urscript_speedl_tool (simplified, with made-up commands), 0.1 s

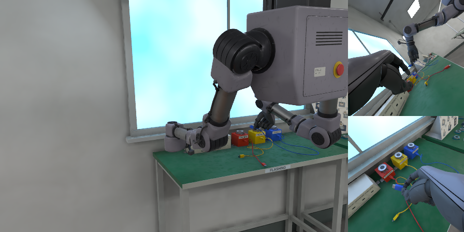R 407 410 1552, -59 79 18, 66 34 67, 0, tips 23 54 118, 22 68 124, 5 36 72, -11 32 67, -26 32 62. L 172 441 1410, 63 62 47, -58 78 -24, 9, tips 15 -29 124, 22 -63 126, 5 -43 74, -11 -40 66, -27 -38 60. Base. Camera 555, -1 21 98, 100 4 0

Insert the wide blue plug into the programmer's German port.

right: speedl(in_tool([0.092, -0.135, 0.159, 0.36, 0.10, 0.64]), a=5)
right: rq_move(255)
right: set_thumb([0.000, 0.000, 0.000])
right: set_index([0.000, 0.000, 0.000])
right: set_middle([0.000, 0.000, 0.000])
right: set_ring([0.000, 0.000, 0.000])
right: set_little([0.000, 0.000, 0.000])
left: speedl(in_tool([0.000, 0.000, 0.000, 0.00, 0.00, 0.00]), a=5)
left: rq_move(231)
left: set_thumb([0.000, 0.000, 0.000])
left: set_index([0.000, 0.000, 0.000])
left: set_middle([0.000, 0.000, 0.000])
left: set_ring([0.000, 0.000, 0.000])
left: set_little([0.000, 0.000, 0.000])
set_base([0.000, 0.000, 0.00])
